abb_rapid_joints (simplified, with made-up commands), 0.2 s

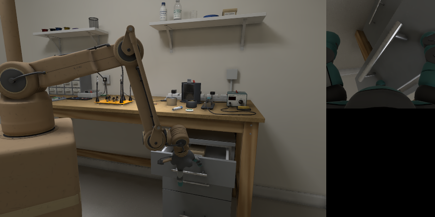R joints 18 75 165 26 77 -65, 616 -89 595, 34 35 -87, 62 61 49, 131, tips 0 -76 119, 65 37 120, -67 38 119. Torso joints 19. Camera 152 -798 1039, 44 88 -19, 89 -45 0
MoveAbsJ [17.7,74.8,165.2,26.4,77.3,-65.3], v10, fine, tool0;
g_MoveTo 131.2;
Set_thumb [0.0,-76.0,119.5];
Set_index [65.0,37.5,120.1];
Set_middle [-66.6,38.5,119.5];
Set_torso [18.9];

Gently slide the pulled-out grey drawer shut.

MoveAbsJ [13.2,76.1,164.6,24.5,75.7,-61.6], v200, fine, tool0;
g_MoveTo 132.0;
Set_thumb [0.0,-75.9,119.9];
Set_index [66.6,38.5,119.4];
Set_middle [-66.1,38.1,119.4];
